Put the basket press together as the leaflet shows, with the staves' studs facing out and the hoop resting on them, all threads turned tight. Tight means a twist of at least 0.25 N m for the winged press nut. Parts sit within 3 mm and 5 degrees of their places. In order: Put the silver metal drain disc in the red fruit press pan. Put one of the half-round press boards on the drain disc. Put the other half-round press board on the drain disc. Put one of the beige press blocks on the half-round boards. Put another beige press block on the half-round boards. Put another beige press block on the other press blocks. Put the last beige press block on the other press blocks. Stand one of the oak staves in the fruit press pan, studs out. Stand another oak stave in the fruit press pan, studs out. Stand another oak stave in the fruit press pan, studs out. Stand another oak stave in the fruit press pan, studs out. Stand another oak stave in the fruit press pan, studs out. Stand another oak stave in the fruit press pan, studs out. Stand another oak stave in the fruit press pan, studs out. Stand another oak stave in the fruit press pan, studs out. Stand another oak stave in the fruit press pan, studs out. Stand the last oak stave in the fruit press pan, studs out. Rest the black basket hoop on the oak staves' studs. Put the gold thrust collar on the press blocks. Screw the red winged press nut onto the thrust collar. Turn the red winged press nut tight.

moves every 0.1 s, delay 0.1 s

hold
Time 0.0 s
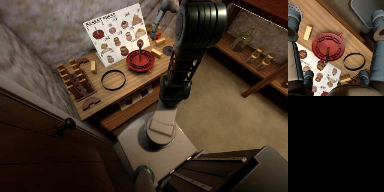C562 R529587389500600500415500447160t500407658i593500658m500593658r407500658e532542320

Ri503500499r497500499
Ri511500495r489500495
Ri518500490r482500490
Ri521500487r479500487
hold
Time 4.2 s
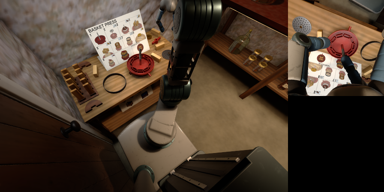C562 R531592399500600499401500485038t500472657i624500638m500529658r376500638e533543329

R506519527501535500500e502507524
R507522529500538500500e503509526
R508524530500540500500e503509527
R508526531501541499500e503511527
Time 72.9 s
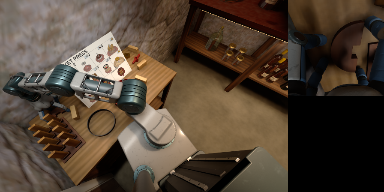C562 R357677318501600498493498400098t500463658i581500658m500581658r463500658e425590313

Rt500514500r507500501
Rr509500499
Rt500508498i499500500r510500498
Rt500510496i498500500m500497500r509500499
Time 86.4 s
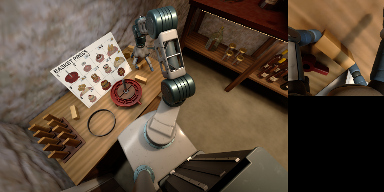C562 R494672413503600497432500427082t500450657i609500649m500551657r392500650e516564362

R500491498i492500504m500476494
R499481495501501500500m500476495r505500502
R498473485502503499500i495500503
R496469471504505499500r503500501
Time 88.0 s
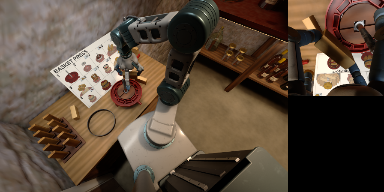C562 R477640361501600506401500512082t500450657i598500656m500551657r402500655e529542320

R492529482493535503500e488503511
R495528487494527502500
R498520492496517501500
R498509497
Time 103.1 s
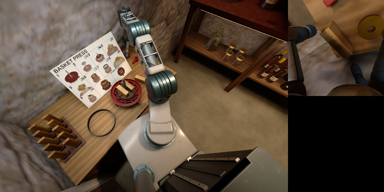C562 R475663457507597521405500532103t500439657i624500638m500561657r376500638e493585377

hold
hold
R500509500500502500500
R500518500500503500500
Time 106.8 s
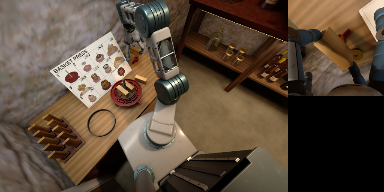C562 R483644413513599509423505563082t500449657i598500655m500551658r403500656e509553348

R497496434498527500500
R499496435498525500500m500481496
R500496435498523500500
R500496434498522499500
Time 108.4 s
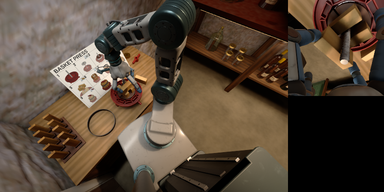C562 R474642343520597487557500582082t500449657i598500655m500551657r403500656e517542324

hold
hold
R500504501
R500507501500501500500
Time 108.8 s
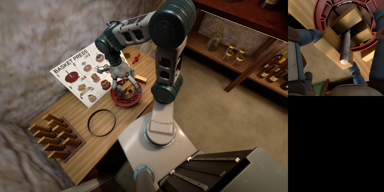C562 R474642343519597487557500582082t500449657i598500655m500551657r403500656e518542324

R500508501
R500506501
hold
R500500500
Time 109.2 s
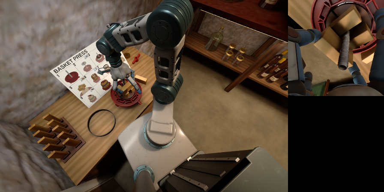C562 R474645344519597486558500581082t500449657i598500655m500551657r403500656e516543325

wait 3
R500500500t500506499m500490498
Rt500501500m500501500
Rt500498500m500502500
Rt500496500m500503500
Rt500497500
hold
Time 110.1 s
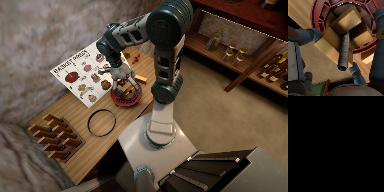C562 R474645344519597486558500581089t500446657i598500655m500554657r403500656e516543325

R500495500i511500494r489500494
R501485500500499500500i515500492r485500492
R502480502499492502500i519500488r485500491
R504484506497482504500i516500489r486500490
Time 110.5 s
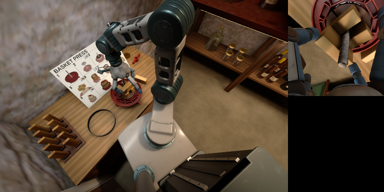C562 R474641344519597487557500582090t500446657i609500650m500555657r392500650e519542323

R506491509495473505500i512500491r487500490
R508497511495466506500i507500494
R509500513495460508500r494500495
R510502515494455509500i502500498
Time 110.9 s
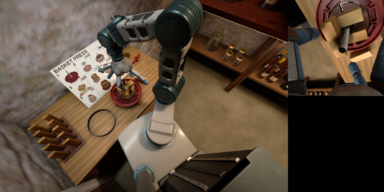C562 R477638347516598487525509597090t500445657i622500640m500555657r379500640e522542323

R511502516494453509500
R510503517495451509500
R510504517496450509500
R510505517497450508500
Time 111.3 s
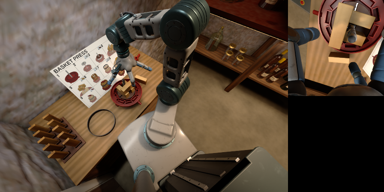C562 R481639355511599488449516585090t500445657i624500638m500555657r376500638e526542323

R510506518498450508500
R511507517499450508500
R511509517500450507500
R510511517500450506500
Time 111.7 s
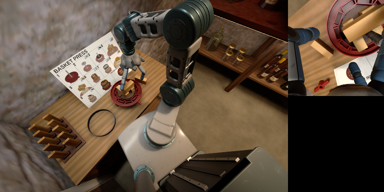C562 R485641362506599491405508529090t500445657i624500638m500555657r376500638e528543325

R510512518501450505500
R510512518501450505500
R511512517502449505500
R510513517502449504500
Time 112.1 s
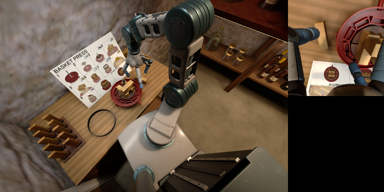C562 R489646369504600495406501466090t500445657i624500638m500555657r376500638e528544327

R509513516503453503500
R508511514503460502500
R506507509502472502500
R503503505501487501500
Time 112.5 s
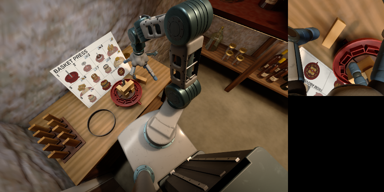C562 R493651376501600499448499414090t500445657i624500638m500555657r376500638e529545330

R501501501501497500500
hold
hold
Rt500486500m500488500r503500503
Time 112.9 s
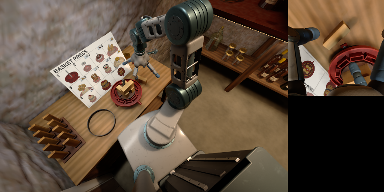C562 R494652377500600500459500409090t500445657i624500638m500555657r376500638e529545330

Rt500485502i489500509m500494503r514500511
Rt500475498i488500510m500490501r514500511
Rt500471494i486500511m500484497r515500511
Rt500471492i488500508m500484497r513500508
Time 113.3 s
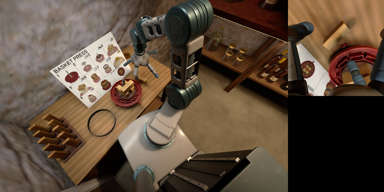C562 R494652377500600500458500409103t500423657i615500646m500546659r388500648e529545330

Rt500475491i493500505m500484496
Rt500481492i495500503m500485495r506500503
Rt500485493i496500502m500485494r506500502
Rt500488494i498500501m500485494r506500502
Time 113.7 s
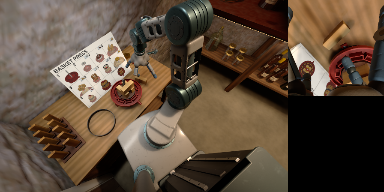C562 R494652377500600500458500409115t500394648i606500652m500528655r398500654e529545330

Rt500489494i497500501m500486493r506500502
Rt500490493i496500502m500486492r507500502
Rt500492494i495500502m500487491r507500502
Ri495500502m500487491r507500502
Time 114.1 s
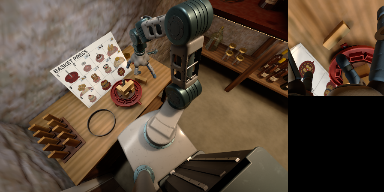C562 R494652377500600500458500409113t500378639i602500654m500510647r405500656e529545330

R500505500i495500502m500488490r507500502
R500515500i495500502m500489490r507500501e497506507
R500522500i495500502m500489489r506500501
R500523500i495500501m500490489r506500501
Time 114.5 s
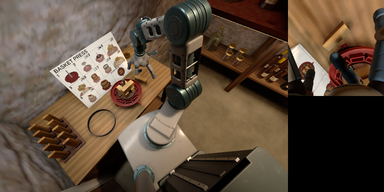C562 R493655377500600500458500409103t500373636i596500656m500496635r414500659e529546331

R500517500i496500501m500491488r506500500
R500508500i496500501m500491488r506500500
Ri495500501m500492488r505500500
R500500500i495500501m500493487r506500500
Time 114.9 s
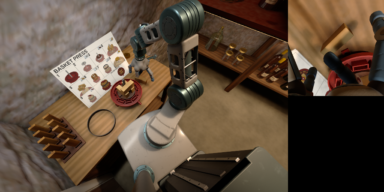C562 R493662377500600500458500409091t500373636i591500658m500484622r422500659e526548335

Ri495500501m500494488r506500500
Ri495500500m500496490r506500500
Ri495500500m500498492r506500499
Ri495500500m500500493r505500499
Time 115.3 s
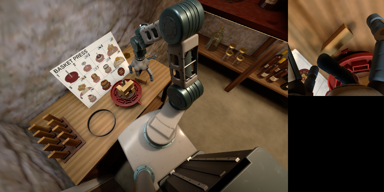C562 R493662377500600500458500409084t500373636i584500659m500476608r428500659e526548335

Ri494500500m500500494r505500499
Ri494500500m500501495r506500499
Ri494500500
Ri494500500
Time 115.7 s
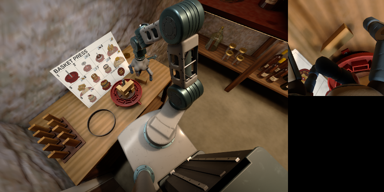C562 R493662377500600500458500409084t500373636i577500659m500476600r435500658e526548335

Ri494500500
Ri494500500
Ri494500499
Ri495500499
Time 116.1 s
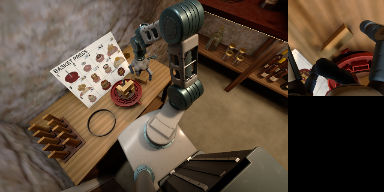C562 R493662377500600500458500409084t500373636i570500659m500477598r437500658e526548335

Ri495500499
Ri495500499
hold
hold
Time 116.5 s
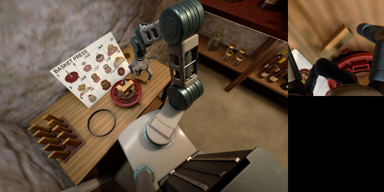C562 R493662377500600500458500409084t500373636i563500658m500477598r437500658e526548335

R500509500
R500518500
R500522500
R500519500
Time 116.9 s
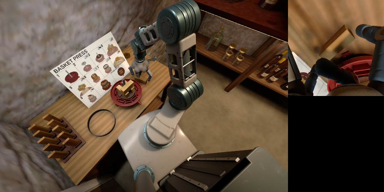C562 R493667377500600500458500409084t500374636i562500658m500477598r437500658e525549337

R500511500
hold
hold
hold
Ri489500500r513500500
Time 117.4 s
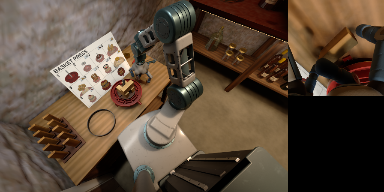C562 R493671377500600500458500409084t500374636i562500658m500477598r437500658e522551339

hold
hold
hold
Ri496500500r504500500
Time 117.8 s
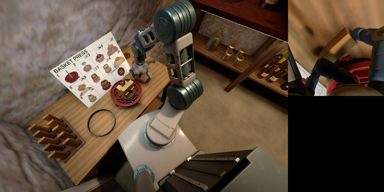C562 R493671377500600500458500409084t500374636i553500658m500477598r448500658e522551339

Ri495500499r506500499
Ri494500499r508500499
Ri493500499r509500498
Ri492500499r510500498
Ri491500499r511500498
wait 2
R498484500500504500500
R494468500500510500500
R484456501500526500500
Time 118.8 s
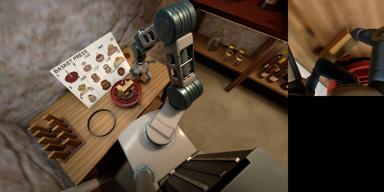C562 R493669377500600500456500410084t500374636i553500658m500477598r450500657e523550338

R474452501499541499500
R467453500498550499500
R465457496498553499500
R462466489498553500500
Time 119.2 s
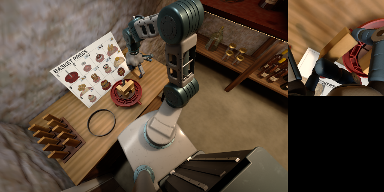C562 R484649377500600499418500443084t500374636i553500658m500477598r450500657e524546332

R458475482499552500500
R460485474499550500500e488499495
R465492468500547500500e491499493
R481498462501540500500
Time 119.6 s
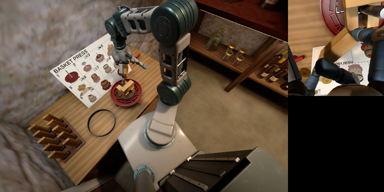C562 R468638370500600498401500515084t500374636i553500658m500477598r450500657e519544329

R494502460501532500500
R505507466500522500500
R509510475500514500500
R507507487500507500500
